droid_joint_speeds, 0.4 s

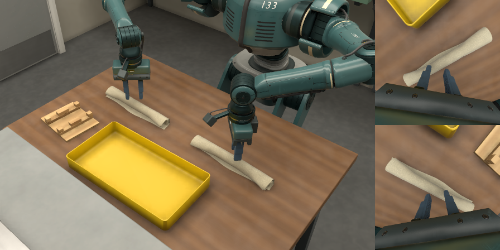R joints 92 49 -95 108 -90 86 16, 439 -207 906, 0 -1 -100, 67 -74 1, 32. L joints 110 43 -118 107 -79 72 11, 444 191 906, 0 0 -100, -74 -68 0, 31. Torso joints 352. Base. Camera 1154 595 1697, -59 -48 -65, -63 77 0

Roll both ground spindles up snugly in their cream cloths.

[0.04, 0.06, -0.04, 0.13, 0.01, -0.03, 0.07, 0.71, 0.03, 0.06, -0.01, 0.13, -0.03, -0.01, 0.08, 0.72, -0.003, 0.000, 0.000, 0.000]
